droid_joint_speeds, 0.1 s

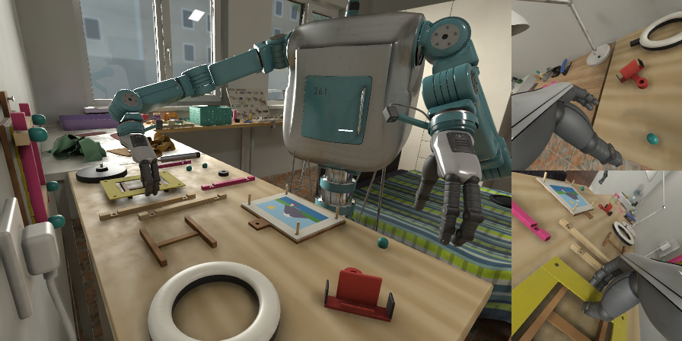R joints 70 40 -71 52 110 -63 -76, 581 -293 20, 0 0 -100, 30 95 0, 28, tips 15 25 124, 24 68 126, 6 69 125. L joints 15 27 -7 129 8 -102 45, 449 305 88, 0 -6 -100, -88 -48 3, 90, tips 15 6 125, 24 -100 125, 6 -99 125. Torso joints 280. Base. Camera 927 299 275, -77 -56 -30, -60 80 4

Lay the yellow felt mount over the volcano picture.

[0.00, 0.00, 0.00, 0.00, 0.00, 0.00, 0.00, 0.86, 0.001, 0.016, -0.005, -0.001, -0.012, -0.005, 0.000, -0.010, -0.002, 0.00, 0.00, 0.00, 0.00, 0.00, 0.00, 0.00, 0.06, 0.000, 0.000, 0.000, 0.000, 0.000, 0.000, 0.000, 0.000, 0.000, 0.000, 0.000, 0.000, 0.00]
